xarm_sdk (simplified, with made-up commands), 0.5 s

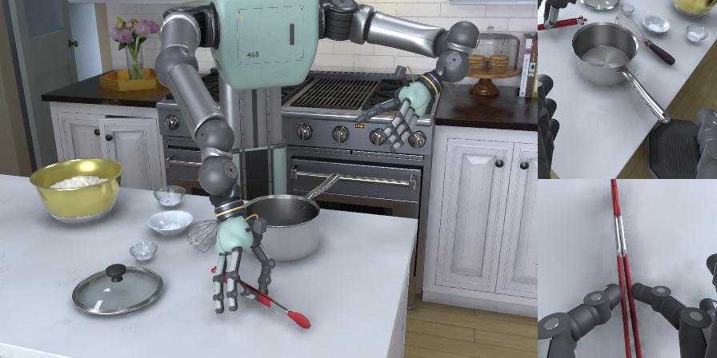R 835 -256 31, 47 17 -86, 42 -90 5, 6, tips 0 -13 143, 23 78 145, 0 10 144, -23 78 145. L 564 121 239, -2 -82 -57, -100 -2 7, 126, tips 0 76 145, 23 -74 147, 0 -74 147, -23 -74 147. Camera 1801 -519 643, -89 27 -36, 30 95 -2
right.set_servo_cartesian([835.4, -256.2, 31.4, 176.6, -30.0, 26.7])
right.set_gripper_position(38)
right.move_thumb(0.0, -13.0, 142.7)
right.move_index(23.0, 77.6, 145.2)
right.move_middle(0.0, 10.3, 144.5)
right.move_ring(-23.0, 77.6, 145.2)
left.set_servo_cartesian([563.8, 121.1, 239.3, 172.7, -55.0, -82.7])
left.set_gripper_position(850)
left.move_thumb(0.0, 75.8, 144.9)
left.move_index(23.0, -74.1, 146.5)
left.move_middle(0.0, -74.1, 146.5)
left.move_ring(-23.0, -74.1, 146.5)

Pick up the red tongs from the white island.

right.set_servo_cartesian([835.3, -256.1, 31.7, 176.5, -30.0, 26.7])
right.set_gripper_position(94)
right.move_thumb(0.0, -19.3, 142.5)
right.move_index(23.0, 82.8, 143.1)
right.move_middle(0.0, 16.1, 144.4)
right.move_ring(-23.0, 82.8, 143.1)
left.set_servo_cartesian([563.8, 121.3, 239.3, 172.8, -55.0, -82.7])
